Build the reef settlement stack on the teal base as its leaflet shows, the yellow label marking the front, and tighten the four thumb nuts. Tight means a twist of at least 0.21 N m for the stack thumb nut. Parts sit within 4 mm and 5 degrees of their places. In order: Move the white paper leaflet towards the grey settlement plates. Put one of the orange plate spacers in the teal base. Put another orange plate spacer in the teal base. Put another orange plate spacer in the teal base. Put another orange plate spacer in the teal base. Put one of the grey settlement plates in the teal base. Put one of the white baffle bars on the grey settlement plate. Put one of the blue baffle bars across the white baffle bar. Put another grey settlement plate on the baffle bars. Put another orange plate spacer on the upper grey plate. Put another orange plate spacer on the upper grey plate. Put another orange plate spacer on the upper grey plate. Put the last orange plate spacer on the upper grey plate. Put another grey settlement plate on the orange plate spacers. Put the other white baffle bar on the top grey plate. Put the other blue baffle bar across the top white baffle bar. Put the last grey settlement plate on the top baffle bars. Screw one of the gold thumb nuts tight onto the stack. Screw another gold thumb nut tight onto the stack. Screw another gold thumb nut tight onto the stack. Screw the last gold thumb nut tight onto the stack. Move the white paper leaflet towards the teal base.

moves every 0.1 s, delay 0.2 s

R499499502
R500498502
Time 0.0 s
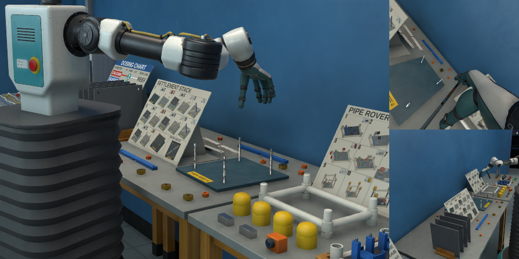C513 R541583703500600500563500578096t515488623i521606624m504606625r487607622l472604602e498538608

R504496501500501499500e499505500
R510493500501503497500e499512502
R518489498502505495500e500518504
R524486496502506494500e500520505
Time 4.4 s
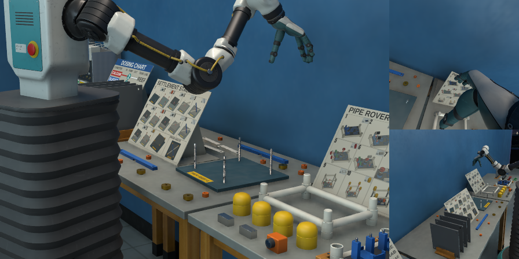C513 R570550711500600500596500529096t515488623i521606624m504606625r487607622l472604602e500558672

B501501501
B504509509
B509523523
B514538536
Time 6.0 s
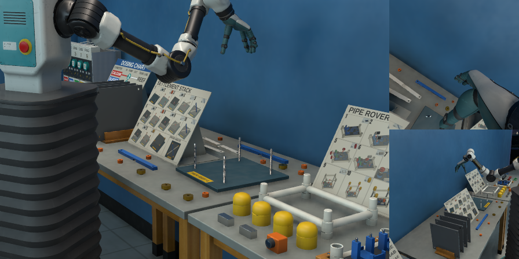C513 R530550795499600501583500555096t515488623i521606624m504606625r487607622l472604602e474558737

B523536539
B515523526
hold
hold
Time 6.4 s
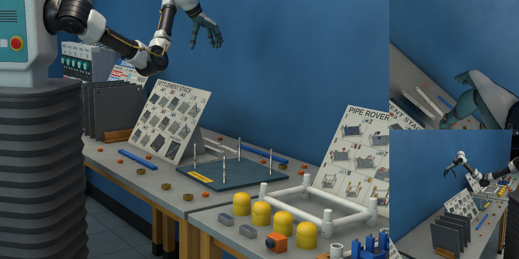C513 R503549836500600499575500566096t515488623i521606624m504606625r487607622l472604602e458558769

hold
hold
hold
hold
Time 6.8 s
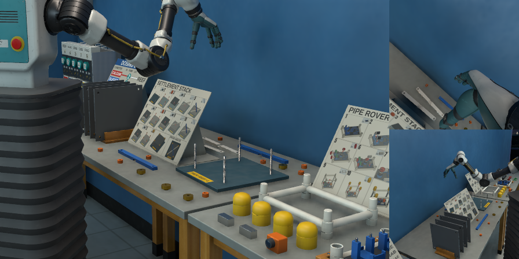C513 R505550834499600500575500566096t515488623i521606624m504606625r487607622l472604602e456557772

hold
hold
hold
hold
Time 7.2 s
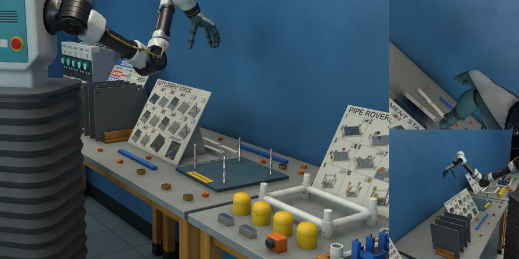C513 R503550837500600500575500566096t515488623i521606624m504606625r487607622l472604602e456557772

R497500499t500501500i500499500m500499500r500499500l500499500
R491510500500501500500t500512501i500488501m500488500r500488500l500491505
R486522500499502501500t500511501i500487501l500492504
R480535498498503502500t500514501i500487501m500488500r500489500
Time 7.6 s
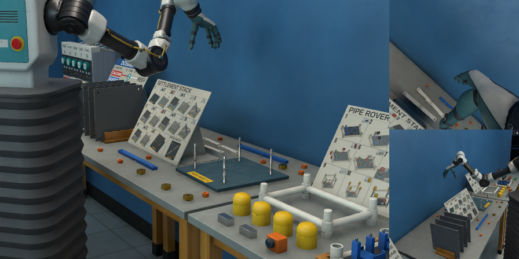C513 R503551836500600500575500566096t515491624i521602625m504603625r488603622l472602603e455559772

R477543496498503503500t500513500i500488500m500488500r500488500l501490504
R476549495496503506500t500513500i500489500m500488500r500488500l500487502
R477549495495503508500t500512500i500490500m500488500r500488500l500487501
R482542495495503508500t500511500i500489500m500488500r500488500l500490500
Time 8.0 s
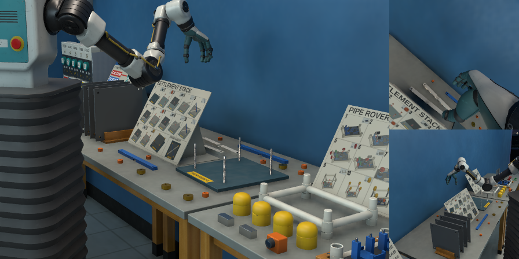C513 R494569835495600497578506563061t515509624i521584626m504586625r488586622l473587610e450570766

R487533496496502507500t500510500i500490500m500489500r500489500l500492499
R493518498497501504500t500503500i500494500m500495500r500495500l500496500
R497505499t500502500i500497500m500496500r500496500l500497500
Ri500498500m500499500
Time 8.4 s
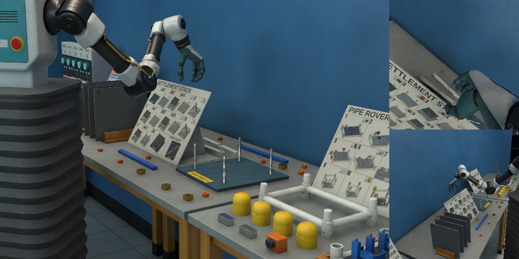C513 R489583833485598491578517559038t515520624i521573626m504573625r488574622l473575609e446575763

Rt500508499i500494499m500497500
Rt500503499i500498499
R497502498t500501500i500501500m500499500
R492509497500501500500
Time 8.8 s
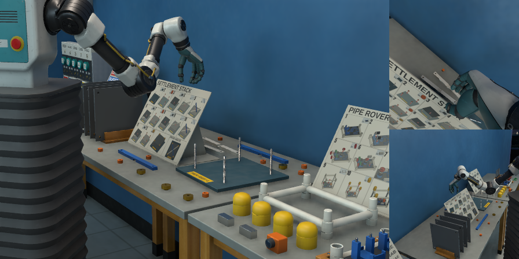C513 R489583833485598491579518559030t515524624i521568625m504571625r488572622l473574609e446575763

R488516495m500501500
R487519494
R489518493
R489518493
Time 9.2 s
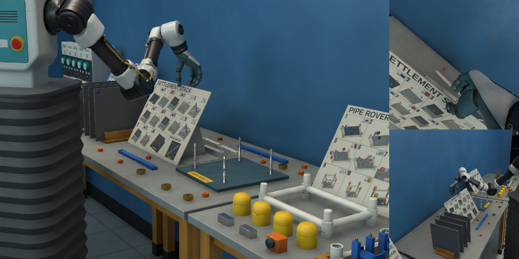C513 R486588832485598491579518559033t515522624i521571625m504571625r488572622l473574609e444577761

R491514495
R494507497
hold
hold
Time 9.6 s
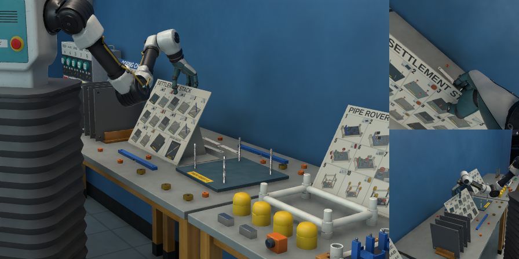C513 R482595830485598491579518559034t515522624i521571625m504571625r488572622l473574609e441582756

hold
Rt500505500i500495500m500495500r500495500l500496500
hold
Rt500505500i500495500m500495500r500494500l500496500
Rt500504500i500494500m500495500r500494500l500495500
Rt500504500i500495500m500495500r500495500l500495500
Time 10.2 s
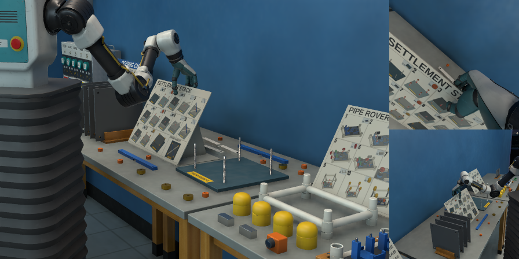C513 R482595830485598491579518559025t515527624i521567625m504567625r488567622l473571609e441582756

Rt500504500i500494500m500495500r500494500l500495500
Rt500504500i500494500m500495500r500494500l500494500
Rt500504500i500494500m500495500r500494500l500494500
Rt500504500i500494500m500494500r500494500l500494500
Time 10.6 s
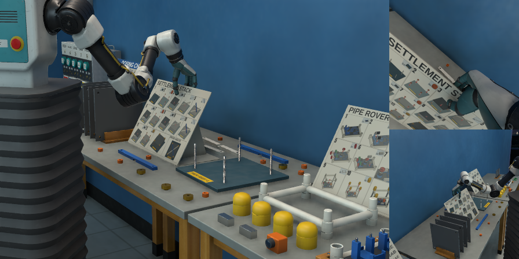C513 R482595830485598491579518559016t515531624i521561626m504562626r488562622l472566609e441582756

Rt499500500i500494500m500494500r500494500l500494500
Rt500499500i500495500m500494500r500495500l500494500
Rt500504499i500497499m500499499r500495500l500492500
R495497497501500499500t501516495i499492496m500497498
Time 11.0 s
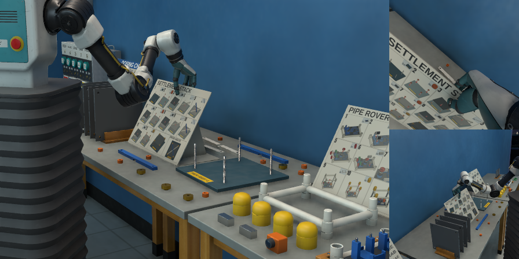C513 R482595830485598491579518559006t515533625i521553626m504554626r488553622l472557610e441582756

R486492491502500497500t503529489i499485493m500495497r500497499
R478488487503499495500t505538482i499483491m500492496
R475487485504499494500
R475487485505498493500t504535483r500499500
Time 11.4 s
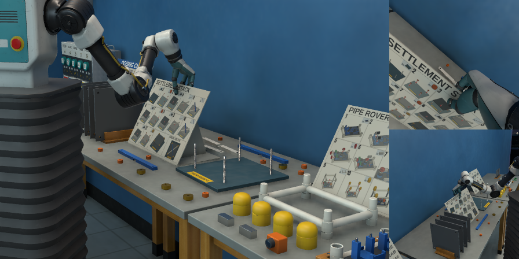C513 R479594828487599492579515559000t515534624i522549625m504549623r488549622l472550610e439585754

R476486486505498493500t504531485i500483491m501494497r501494497l502497499
R484481490504498494500i501481491m501493496
R496473497503498495500
R510471505
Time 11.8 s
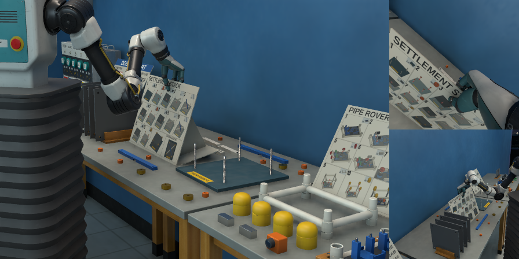C513 R470589823496600498579504562000t515539623i519552625m504550623r487548621l473549609e432590749

R522476512501499498500i500480490r501498499l499500500
R531482516
R535486518
R536488518
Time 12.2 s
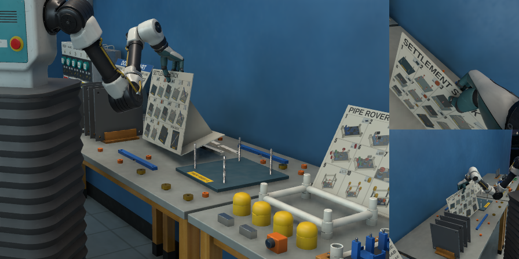C513 R476580825500600500578500563000t516539623i520552626m503549623r488546620l473548609e440584754

R535489517
R534489516t502529485l500501500
R532489516
R524491512
